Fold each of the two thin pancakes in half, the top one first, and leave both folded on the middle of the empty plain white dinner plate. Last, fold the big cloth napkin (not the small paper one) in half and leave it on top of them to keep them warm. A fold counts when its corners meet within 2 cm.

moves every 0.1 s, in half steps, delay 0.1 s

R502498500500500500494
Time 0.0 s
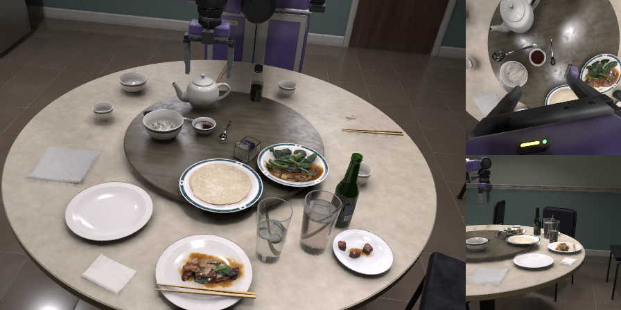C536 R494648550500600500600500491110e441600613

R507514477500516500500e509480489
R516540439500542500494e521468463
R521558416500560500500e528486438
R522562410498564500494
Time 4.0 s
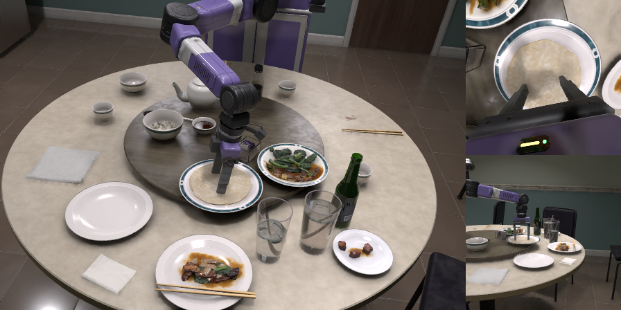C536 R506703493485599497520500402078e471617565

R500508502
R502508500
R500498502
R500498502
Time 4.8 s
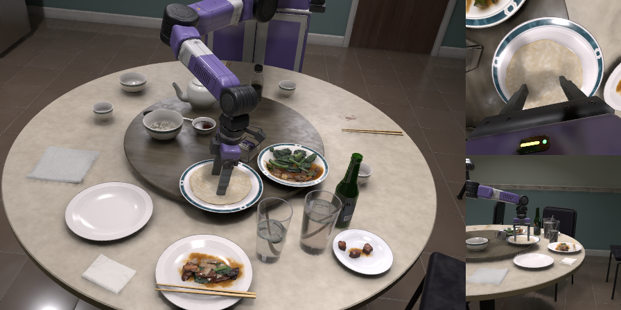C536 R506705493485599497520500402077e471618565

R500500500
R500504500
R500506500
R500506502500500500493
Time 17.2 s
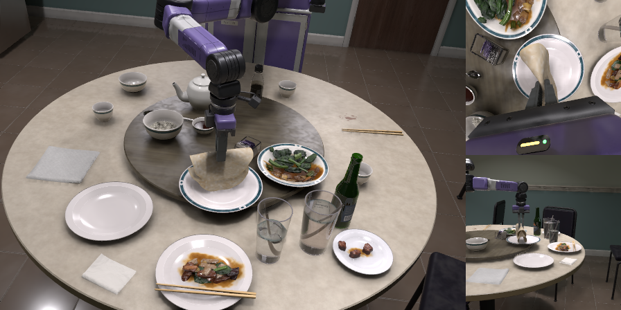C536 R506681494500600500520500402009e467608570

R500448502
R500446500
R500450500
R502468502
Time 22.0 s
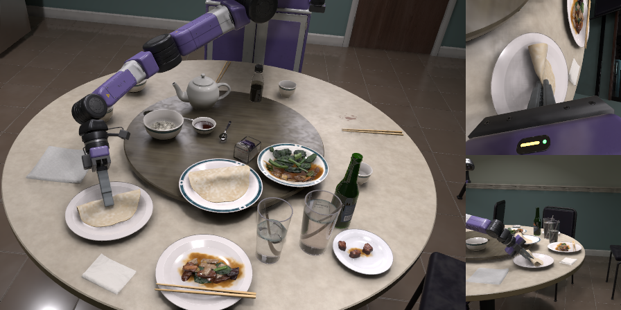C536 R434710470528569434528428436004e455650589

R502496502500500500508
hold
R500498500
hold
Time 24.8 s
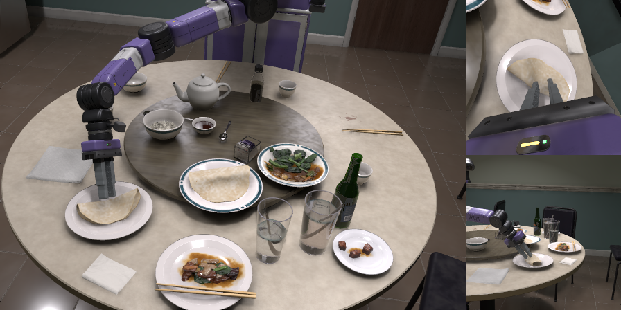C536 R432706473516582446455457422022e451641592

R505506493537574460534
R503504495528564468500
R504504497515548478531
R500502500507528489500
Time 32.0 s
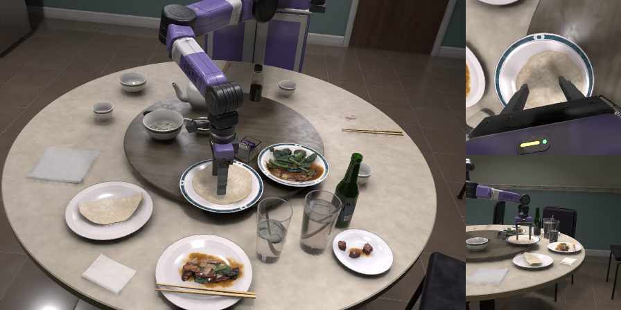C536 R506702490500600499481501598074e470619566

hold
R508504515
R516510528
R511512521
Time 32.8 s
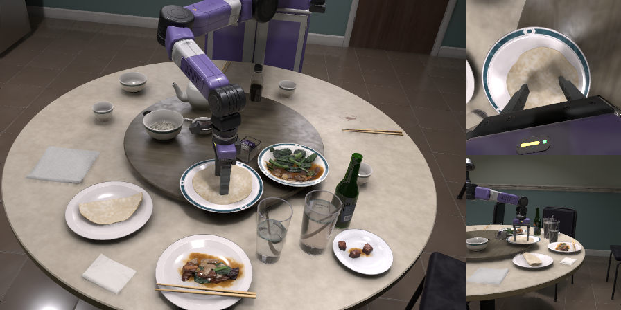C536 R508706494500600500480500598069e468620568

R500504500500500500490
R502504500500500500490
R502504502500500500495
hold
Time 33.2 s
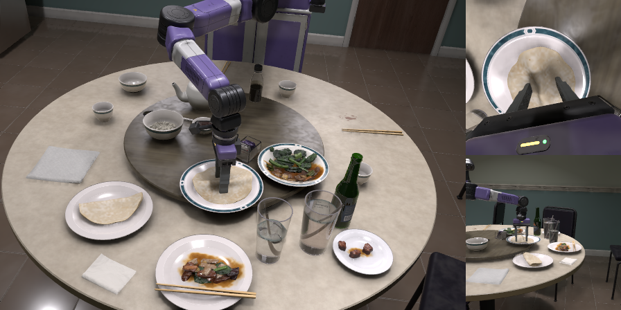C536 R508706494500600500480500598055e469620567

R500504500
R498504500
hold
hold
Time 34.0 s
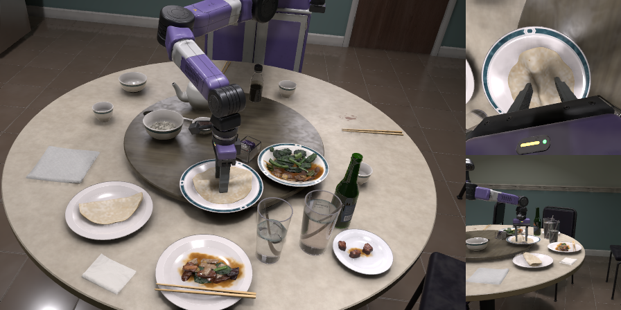C536 R508706494500600500480500598054e469620567

R502502502500500500490
R502500502500500500490
R502500502500500500490
R502498502500500500490
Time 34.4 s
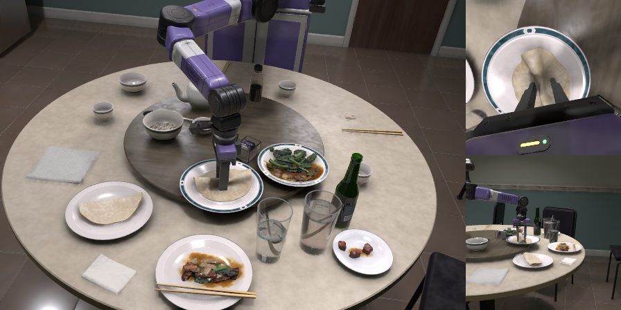C536 R508706494500600500481500598035e469620567

R500496502500500500490
R500496500500500500490
R500494500500500500490
R502494502500500500492
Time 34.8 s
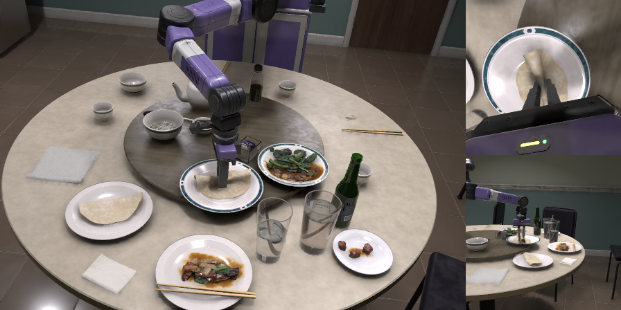C536 R508705494500600500481500598015e469620567

R500494502500500500493
R500496500500500500497
hold
hold
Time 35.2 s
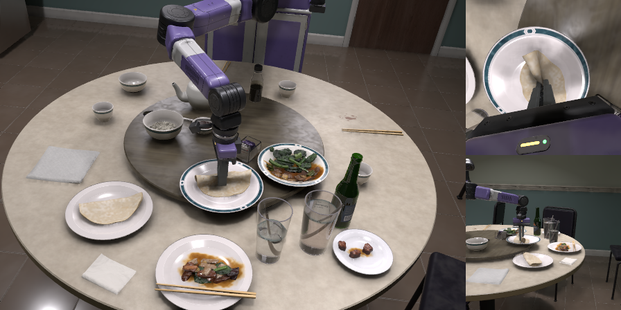C536 R508705494500600500481500598004e469619567

R500484502
R500468502
R500448502500498500508
R498434500
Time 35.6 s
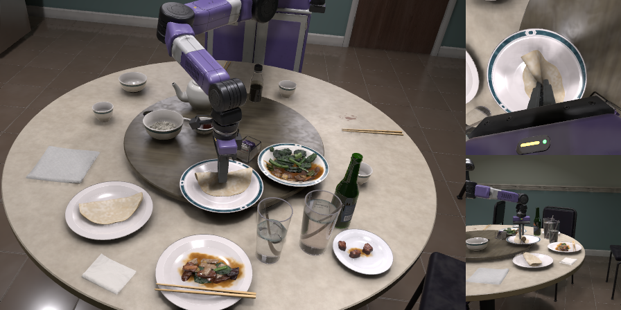C536 R509699494500600500480500598004e468616568

R487430492498500498500
R473434484496500499500
R453446468492498497500
R435456455487496496500
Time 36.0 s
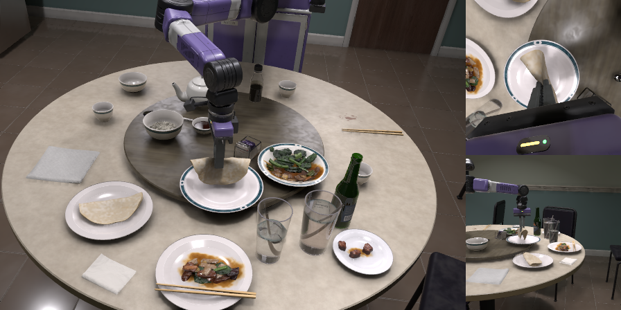C536 R504686491501600497480503598004e467610569

R431474453481496495500
R433488453475494493500
R431496453473494492500
R428498449471494492500
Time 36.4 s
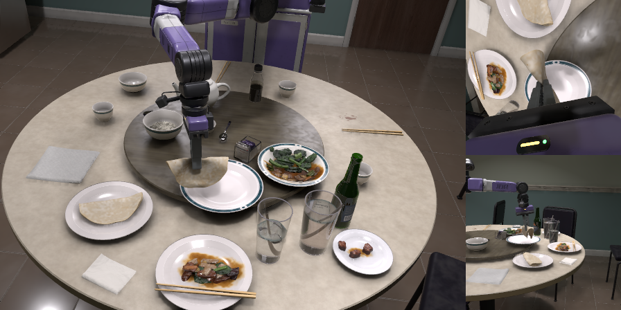C536 R487682479507598480476521595004e461612575

R426500450471494492500
R426500450473494492500
R428500449473494492500
R428500449471494492500
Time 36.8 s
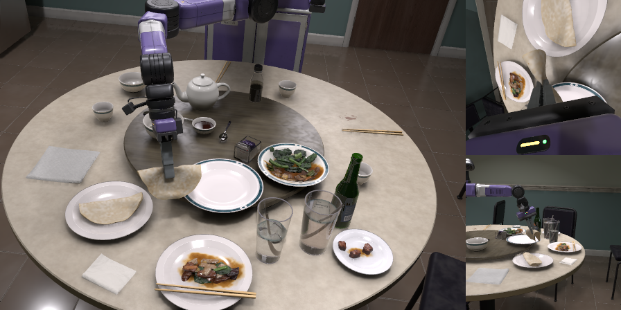C536 R471682468515591461473541587004e457620579

R428502449471494494500
R431506451473494494500
R437510452475494491500
R437512454473494494500
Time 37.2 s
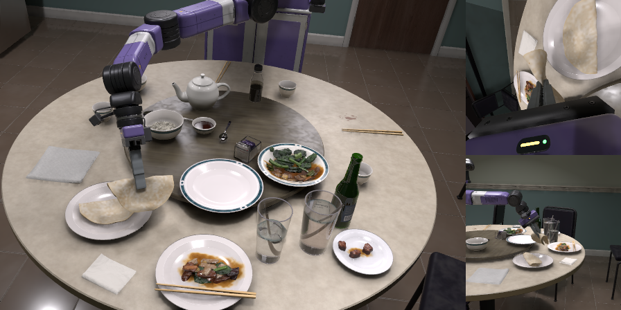C536 R457684458522582447472557577004e457627579

R439514454465494499500
R444514459460494502500
R466508474472498502500
R491502491
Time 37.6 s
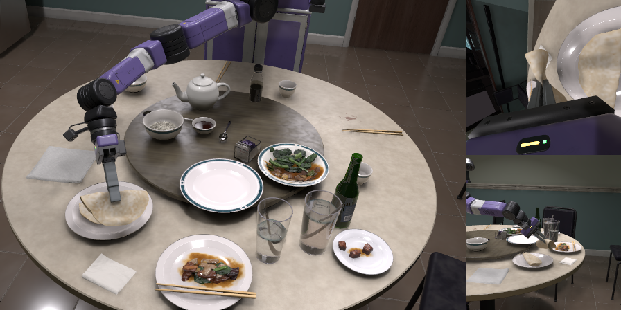C536 R443688449526565429470576558004e464637574

hold
hold
hold
hold
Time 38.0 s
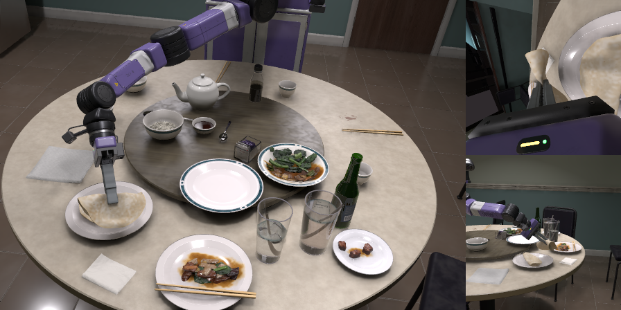C536 R443688449525565428470576558004e464637574

R502494500
hold
hold
R502496502
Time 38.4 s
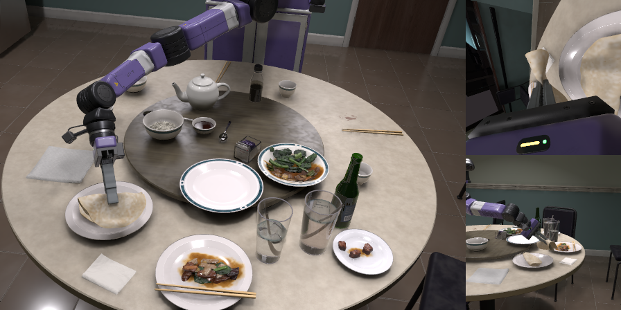C536 R443688448525565428470576558004e464637573

hold
hold
R496528513
R491556525502500500500
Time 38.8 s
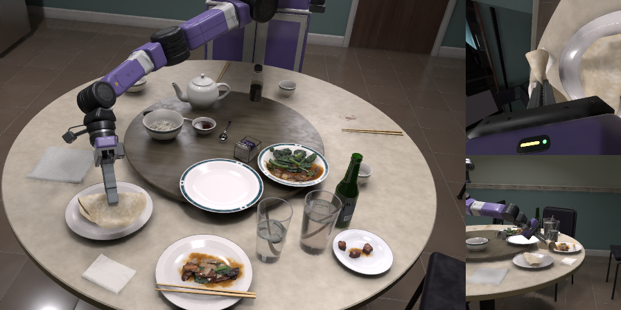C536 R443688449525565428470576558004e464637574

R487556534506500497500
R483540541509500495500
R482530547509500495500
R481522549510498497500
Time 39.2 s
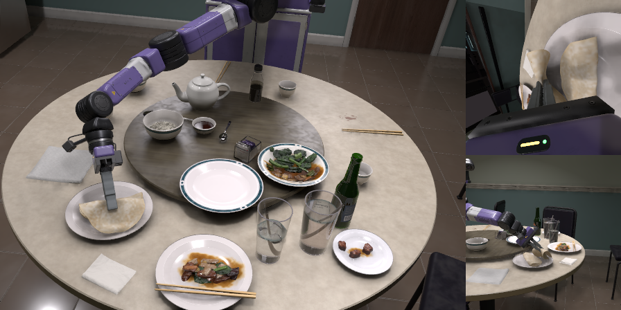C536 R439701458527568432472573562004e461643579

R482520547
R485520540
R487520536
R488516530
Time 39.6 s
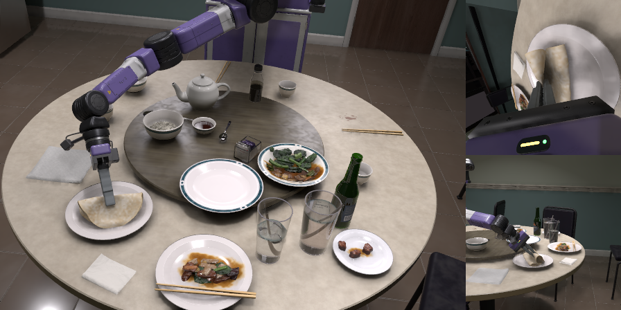C536 R436705466528570434472572564004e457646585

R495510519
hold
hold
hold
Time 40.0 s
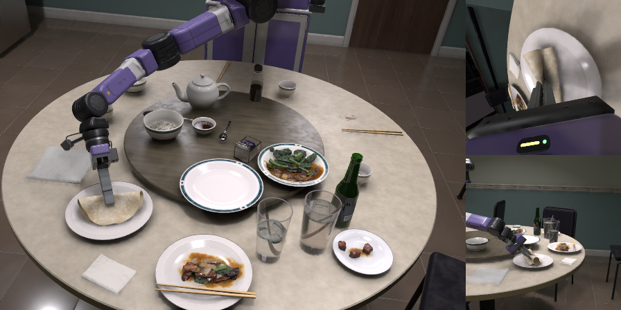C536 R435708469528569434472572564004e454648589

hold
R500496500500500500510
R500496500500500500508
hold
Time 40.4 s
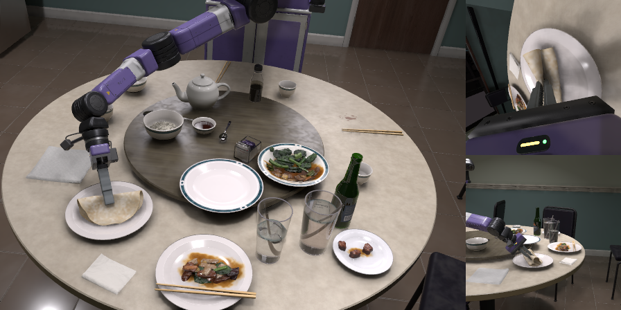C536 R434708469528570434472572564014e455648589

R502496502
R502496502500500500510
R500494502
R500492502500500500517
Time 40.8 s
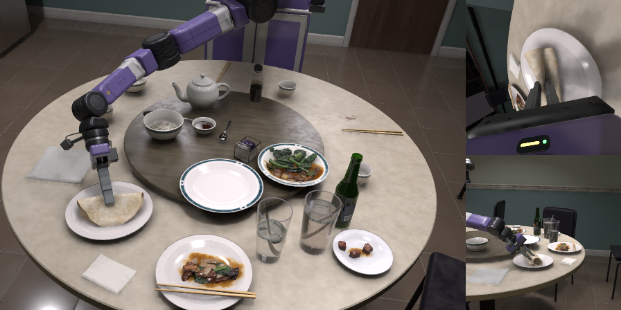C536 R435708469528570434472572564022e454648589

R500490502
R501490504
R497490510
R494492517
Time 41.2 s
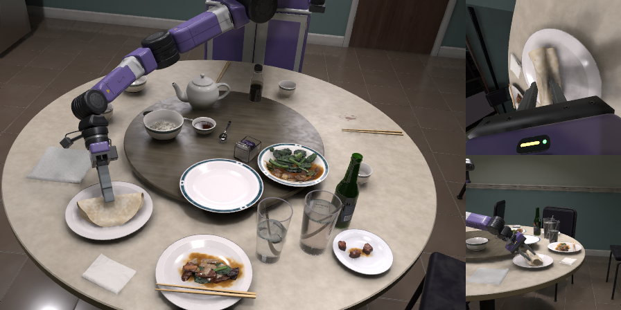C536 R434706470528570434472572564030e454648590

R493492519
R495492519500500500497
R493492521
R495492519502504498496
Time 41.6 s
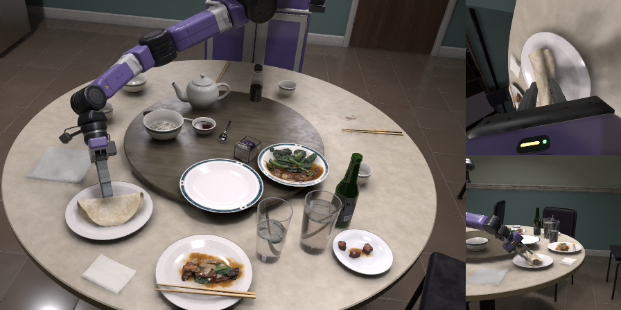C536 R433705474528570434472572564030e451648594

R497488508512528484500
R502486498522552471496
R505490493529566464500
R507492489531570461500e501464478
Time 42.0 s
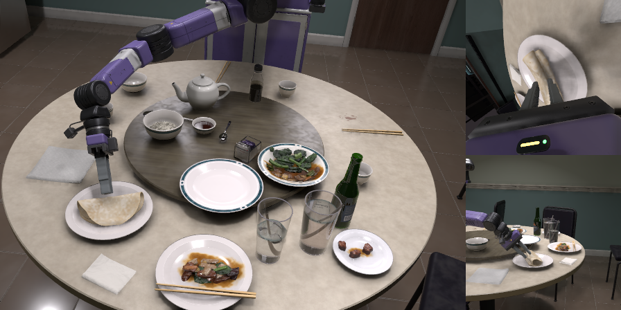C536 R432703475521573436502566575022e448646598

R508496487533574459500e511464462
R507502489536582455508e521462449
R507504491538584454500e534464437
R505504493536582457534e546474425
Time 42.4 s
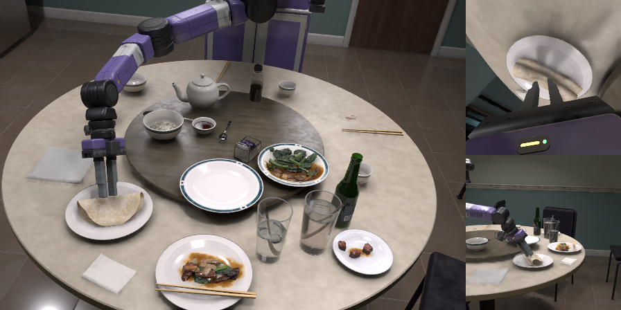C536 R433704472512584447564535569028e450638591

R503506495531570463500
R502506500524556470531
R502504502514534482500
R502500500505514493527
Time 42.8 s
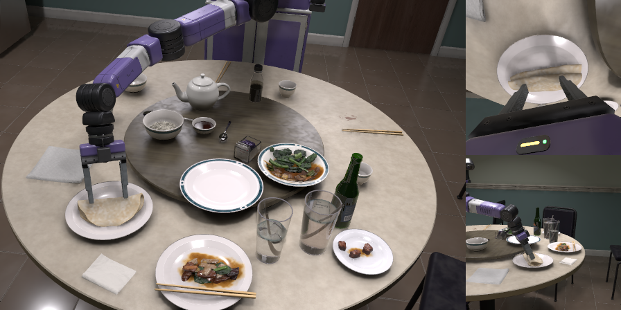C536 R434706471513591460595501532082e462633575

R500502500
R500504500
R500512502498498502500
R502522502
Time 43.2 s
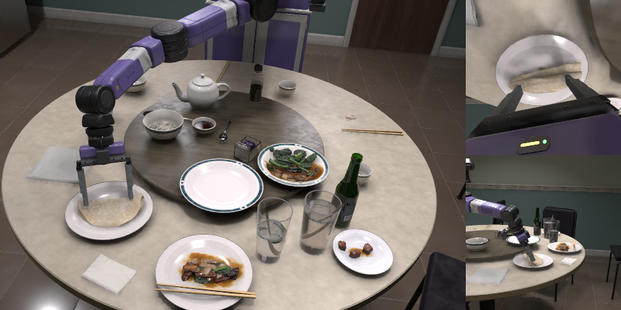C536 R434707471512591460595500530104e463633574

R500526502498500502500
R502518500
R500510502498500500500
R502508502
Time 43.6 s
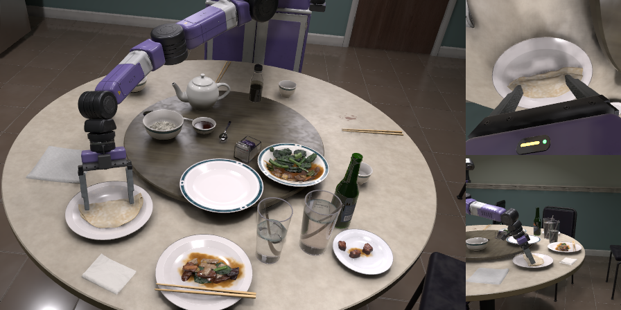C536 R434711471512590459595502531104e463636575

hold
R500508502
hold
hold
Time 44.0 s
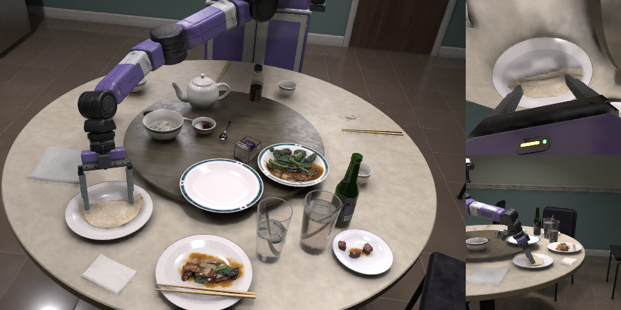C536 R434711471512590459595502531104e463636575

R500498502
R500490502
R500482502
R501472504
